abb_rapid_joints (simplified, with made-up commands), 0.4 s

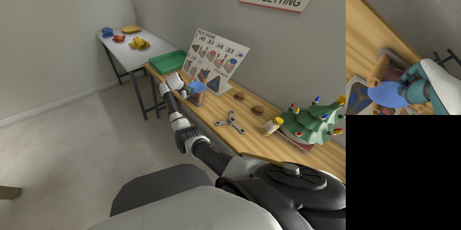R joints 41 -7 62 -39 -83 -114, 616 -315 96, 46 -85 -26, -6 26 -96, 0, tips 15 41 124, 24 54 126, 7 55 125, -10 43 55, -22 42 51. Torso joints 441. Base. Camera 65 -23 615, 59 -17 -79, -27 -96 0
MoveAbsJ [40.6,-7.4,61.6,-38.7,-82.8,-114.1], v10, fine, tool0;
g_MoveTo 0.0;
Set_thumb [14.6,41.1,124.0];
Set_index [23.5,53.8,125.6];
Set_middle [6.7,55.1,125.4];
Set_ring [-10.0,42.8,55.5];
Set_little [-22.0,42.1,50.8];
Set_torso [440.6];
Set_base [0.0,0.0,0.0];

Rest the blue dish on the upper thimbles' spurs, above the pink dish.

MoveAbsJ [42.9,-7.7,57.0,-39.9,-82.8,-110.1], v50, fine, tool0;
Set_thumb [20.8,64.1,113.9];
Set_index [21.4,41.6,119.8];
Set_middle [5.2,41.2,117.5];
Set_ring [-10.1,43.0,55.1];
Set_little [-21.6,42.1,50.9];
Set_base [0.1,0.1,0.0];
